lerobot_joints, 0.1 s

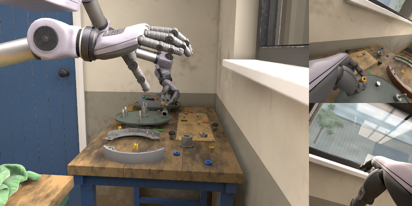R joints -37 8 140 6 -20 19, 381 -256 310, 70 26 -67, 71 -17 68, 96, tips 15 -12 123, 26 105 124, 5 106 125, -16 106 122, -40 102 103. L joints -4 50 71 103 -75 -31, 330 455 96, -35 -62 -70, -93 34 17, 4, tips 14 -33 124, 22 -60 126, 5 -44 65, -12 -42 58, -28 -39 53. Torso joints 618. Base. Camera 423 -826 346, -11 98 -19, 99 11 0
{"right_j1.pos": -37.2, "right_j2.pos": 8.2, "right_j3.pos": 140.3, "right_j4.pos": 5.8, "right_j5.pos": -19.8, "right_j6.pos": 18.8, "right_grip.pos": 100, "right_thumb_x.pos": 15.0, "right_thumb_y.pos": -12.1, "right_thumb_z.pos": 123.1, "right_index_x.pos": 25.9, "right_index_y.pos": 105.4, "right_index_z.pos": 124.4, "right_middle_x.pos": 5.0, "right_middle_y.pos": 106.3, "right_middle_z.pos": 125.3, "right_ring_x.pos": -16.1, "right_ring_y.pos": 106.2, "right_ring_z.pos": 121.7, "right_little_x.pos": -39.7, "right_little_y.pos": 102.0, "right_little_z.pos": 103.2, "left_j1.pos": -4.4, "left_j2.pos": 50.0, "left_j3.pos": 70.9, "left_j4.pos": 103.3, "left_j5.pos": -74.6, "left_j6.pos": -31.0, "left_grip.pos": 4, "left_thumb_x.pos": 14.0, "left_thumb_y.pos": -33.3, "left_thumb_z.pos": 124.0, "left_index_x.pos": 21.6, "left_index_y.pos": -60.1, "left_index_z.pos": 125.7, "left_middle_x.pos": 5.0, "left_middle_y.pos": -43.9, "left_middle_z.pos": 65.4, "left_ring_x.pos": -11.7, "left_ring_y.pos": -42.1, "left_ring_z.pos": 58.3, "left_little_x.pos": -27.5, "left_little_y.pos": -39.4, "left_little_z.pos": 53.1, "t1.pos": 617.7, "forward.pos": 0.0, "left.pos": 0.0, "turn_left.pos": 0.0}

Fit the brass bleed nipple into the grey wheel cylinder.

{"right_j1.pos": -37.2, "right_j2.pos": 8.2, "right_j3.pos": 140.4, "right_j4.pos": 5.9, "right_j5.pos": -19.8, "right_j6.pos": 18.7, "right_grip.pos": 100, "right_thumb_x.pos": 15.0, "right_thumb_y.pos": -12.0, "right_thumb_z.pos": 123.1, "right_index_x.pos": 25.9, "right_index_y.pos": 105.4, "right_index_z.pos": 124.4, "right_middle_x.pos": 5.0, "right_middle_y.pos": 106.3, "right_middle_z.pos": 125.3, "right_ring_x.pos": -16.1, "right_ring_y.pos": 106.2, "right_ring_z.pos": 121.8, "right_little_x.pos": -39.7, "right_little_y.pos": 102.0, "right_little_z.pos": 103.2, "left_j1.pos": -4.1, "left_j2.pos": 50.0, "left_j3.pos": 70.6, "left_j4.pos": 103.0, "left_j5.pos": -74.7, "left_j6.pos": -30.8, "left_grip.pos": 0, "left_thumb_x.pos": 15.4, "left_thumb_y.pos": -38.9, "left_thumb_z.pos": 122.2, "left_index_x.pos": 21.6, "left_index_y.pos": -55.9, "left_index_z.pos": 124.6, "left_middle_x.pos": 5.0, "left_middle_y.pos": -43.9, "left_middle_z.pos": 67.4, "left_ring_x.pos": -11.6, "left_ring_y.pos": -41.1, "left_ring_z.pos": 59.3, "left_little_x.pos": -27.1, "left_little_y.pos": -38.7, "left_little_z.pos": 53.8, "t1.pos": 617.6, "forward.pos": 0.0, "left.pos": 0.0, "turn_left.pos": 0.0}
